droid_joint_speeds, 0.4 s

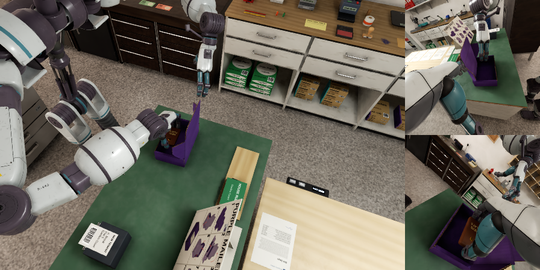R joints 72 54 -80 124 83 -50 -34, 483 -52 982, 13 5 -99, -8 100 4, 85, tips 22 6 153, 29 111 154, 6 111 154. L joints 78 72 -76 120 101 -61 -15, 492 237 1058, -25 0 -97, -46 88 12, 119, tips 21 44 130, 30 -159 130, 6 -160 132. Torso joints 553. Base. Camera 821 -627 1879, -19 56 -81, 94 35 3

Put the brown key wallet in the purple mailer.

[-0.01, -0.28, -0.08, -0.10, -0.38, -0.06, 0.33, 0.41, 0.000, 0.000, 0.000, 0.000, 0.000, 0.000, 0.000, 0.000, 0.000, 0.01, 0.00, 0.00, 0.01, -0.01, 0.00, 0.01, 0.00, 0.000, 0.000, 0.000, 0.000, 0.000, 0.000, 0.000, 0.000, 0.000, -0.001, 0.000, 0.000, 0.000]
